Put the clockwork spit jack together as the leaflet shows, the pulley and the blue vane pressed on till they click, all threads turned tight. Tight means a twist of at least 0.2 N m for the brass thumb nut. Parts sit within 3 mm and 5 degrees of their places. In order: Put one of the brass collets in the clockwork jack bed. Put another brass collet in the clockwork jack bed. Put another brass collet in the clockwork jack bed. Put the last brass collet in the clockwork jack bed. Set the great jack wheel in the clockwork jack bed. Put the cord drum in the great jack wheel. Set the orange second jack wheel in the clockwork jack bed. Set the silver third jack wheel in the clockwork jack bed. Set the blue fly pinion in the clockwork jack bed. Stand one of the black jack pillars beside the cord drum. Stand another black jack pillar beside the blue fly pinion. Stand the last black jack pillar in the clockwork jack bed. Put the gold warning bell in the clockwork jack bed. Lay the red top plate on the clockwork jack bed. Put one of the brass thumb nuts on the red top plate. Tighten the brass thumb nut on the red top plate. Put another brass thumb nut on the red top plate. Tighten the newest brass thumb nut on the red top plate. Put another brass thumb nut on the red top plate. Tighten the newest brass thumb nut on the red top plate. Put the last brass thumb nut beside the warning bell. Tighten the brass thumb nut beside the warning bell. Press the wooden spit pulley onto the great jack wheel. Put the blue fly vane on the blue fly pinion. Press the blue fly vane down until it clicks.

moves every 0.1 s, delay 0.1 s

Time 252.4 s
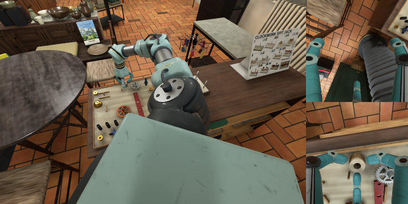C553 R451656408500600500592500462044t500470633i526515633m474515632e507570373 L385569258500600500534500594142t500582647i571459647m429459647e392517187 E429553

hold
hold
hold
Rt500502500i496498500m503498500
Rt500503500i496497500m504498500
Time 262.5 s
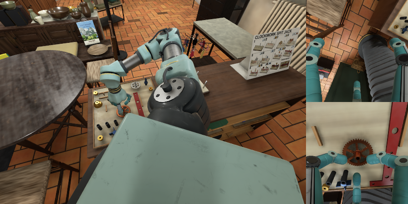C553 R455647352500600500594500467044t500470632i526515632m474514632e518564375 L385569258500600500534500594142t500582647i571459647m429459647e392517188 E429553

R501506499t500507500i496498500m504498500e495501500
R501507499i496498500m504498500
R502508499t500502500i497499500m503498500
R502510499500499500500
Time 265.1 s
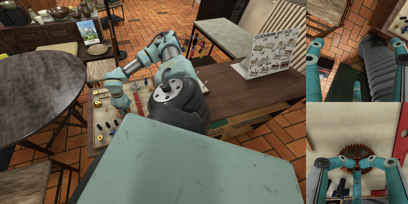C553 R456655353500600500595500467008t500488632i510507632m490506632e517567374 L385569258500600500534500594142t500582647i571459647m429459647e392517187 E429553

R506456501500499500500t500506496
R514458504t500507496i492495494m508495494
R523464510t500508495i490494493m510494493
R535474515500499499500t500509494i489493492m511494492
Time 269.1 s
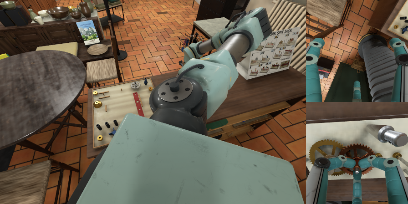C553 R551649398500600500597500477008t500488632i510506632m490507632e574543351 L384569258500600500534500594142t500582647i571459647m429459647e391517187 E429553

hold
Rt500507495i491495494m508495494
Rt500502498i497498498m503498498
Rt500499500i501500500m499500500
Rt500498500i502501500m498501500
R500499499t500497500i503502500m497502500
Rt500496500i504502500m496502500
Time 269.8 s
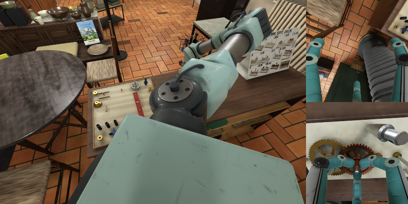C553 R551650398500600500597500477012t500486632i512507632m489507632e574543352 L384569258500600500534500594142t500582647i571459647m429459647e391517188 E429553

Rt500494500i505503500m495503500
Rt500496500i504502500
hold
hold
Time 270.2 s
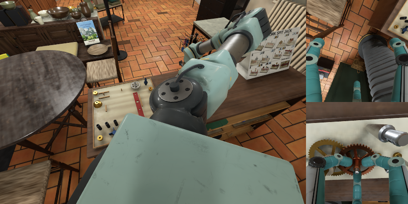C553 R551650398500600500597500477023t500480632i517510632m484510632e574543352 L384569258500600500534500594142t500582647i571459647m429459647e391517188 E429553

R500496498
R501484498
R501470499e508488491
R500460499
R496458499m500500501
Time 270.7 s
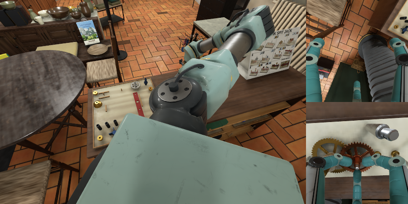C553 R551646398500600500597500477024t500480632i517510632m483510632e576540350 L384569258500600500534500594142t500582647i571459647m429459647e391517187 E429553

R488464499
R478473500
R465486501
R455496502
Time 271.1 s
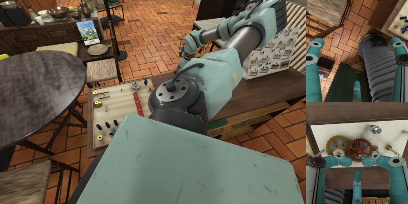C553 R547633399500600500597500477024t500480632i517510632m483511633e577534348 L384569258500600500534500594142t500582647i571459647m429459647e391517188 E429553

R445503503e475511524
R439505503e471516527
R435506503
R434506502
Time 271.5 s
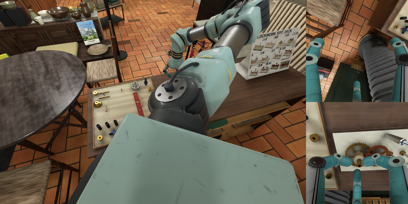C553 R530633400500600500597500477024t500480632i517510632m483510633e569536355 L384569258500600500534500594142t500582647i571459647m429459647e391517188 E429553

R434506502
R434506502500501501500
R434506503
R434506503
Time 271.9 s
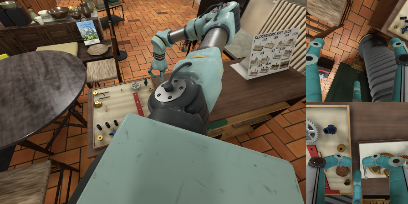C553 R507636401500600500597500476024t500480632i517510632m483510633e556543365 L385569258500600500534500594142t500582647i571459647m429459647e391517187 E429553

R435505503
R438505503
R446506502501501500500
R456509501
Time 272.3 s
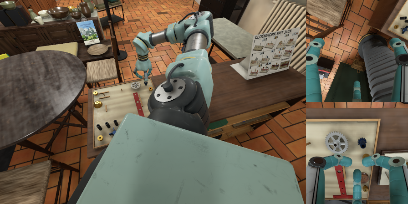C553 R484639403500600499597500476024t500480632i517510632m483510633e541551371 L385569258500600500534500594142t500582647i571459647m429459647e391517187 E429553

R471515500
R482519500
R492516499
hold
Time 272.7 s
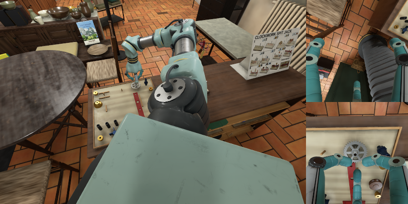C553 R472644404500600500597500475024t500480632i517510632m483510633e530557374 L385569258500600500534500594142t500582647i571459647m429459647e392517187 E429553

hold
hold
hold
hold
R501507499
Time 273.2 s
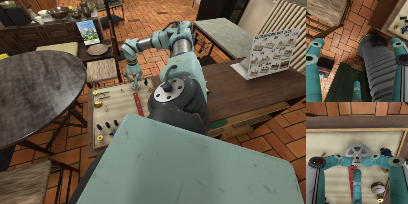C553 R471647404500600500597500475024t500480632i517510632m483510633e528558374 L385569258500600500534500594142t500582647i571459647m429459647e391517187 E429553

R501515500
R501521500
R501519499
R501513499
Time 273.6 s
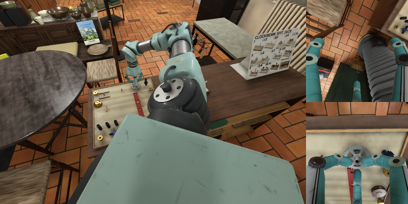C553 R471651404500600500597500475024t500480632i517510632m483510633e527560374 L385569258500600500534500594142t500582647i571459647m429459647e391517187 E429553

R501505499
hold
hold
hold
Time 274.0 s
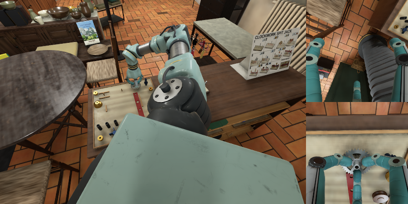C553 R471655404500600500597500475024t500480632i517510632m483510633e526561374 L385569258500600500534500594142t500582647i571459647m429459647e391517187 E429553

hold
Rt500505501i496498501m504497500
hold
Ri496497500m504497500
Rt500504500i495497500m505497500
Rt500505500i495497500m505497500
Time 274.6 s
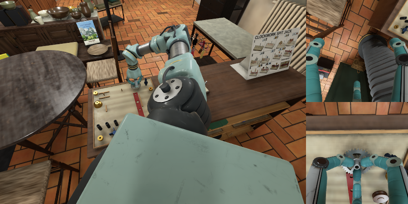C553 R471655404500600500597500475015t500485633i514508633m487508633e526561374 L385569258500600500534500594142t500582647i571459647m429459647e391517187 E429553

Ri495497500m505497500
Rt500501498i498499498m503498498
Rt500504496i494496494m507496494
Rt500507494i490494491m510494491
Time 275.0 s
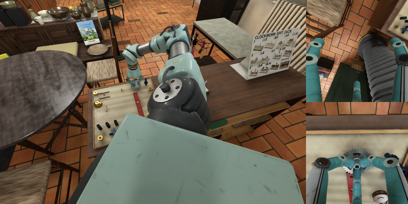C553 R471655404500600500597500475010t500487633i511507634m489506634e526561374 L385569258500600500534500594142t500582647i571459647m429459647e391517187 E429553

Rt500508494i489494491m511494491
R501490498i490494492m510494492
R501476498t500505497i493496495m507496495
R502463499
